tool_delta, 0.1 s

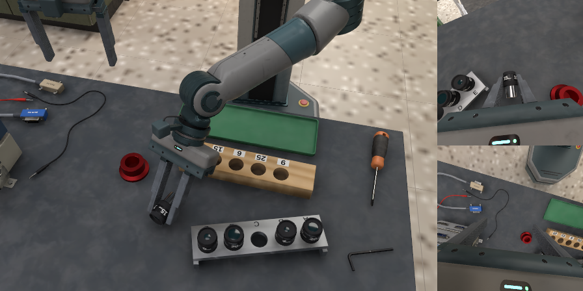R -294 518 654, 0 100 0, 99 0 -12, 128. L -113 694 378, -33 81 -48, -82 0 57, 37. Camera 727, 0 78 62, 100 0 0

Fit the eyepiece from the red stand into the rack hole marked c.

R500500500500500500500 L515491451499500502490
